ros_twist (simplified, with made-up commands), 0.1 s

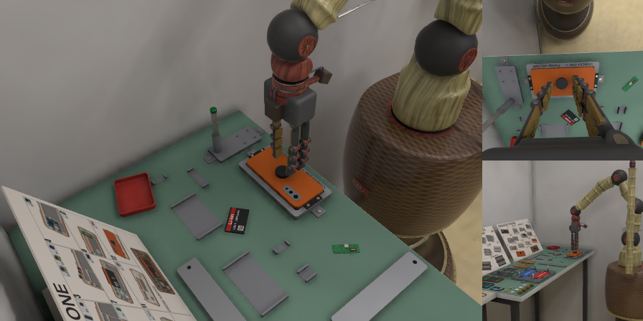R 464 8 923, 0 0 -100, -12 99 0, 43. Base. Camera 843 512 1567, -33 -61 -72, -86 51 -4

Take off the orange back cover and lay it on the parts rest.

twist: {linear: {x: 0.035, y: -0.020, z: -0.072}, angular: {x: 0.00, y: 0.00, z: 0.00}}
gripper: {position: 0.043}
cmd_vel: {linear: {x: 0.000, y: 0.000}, angular: {z: 0.00}}
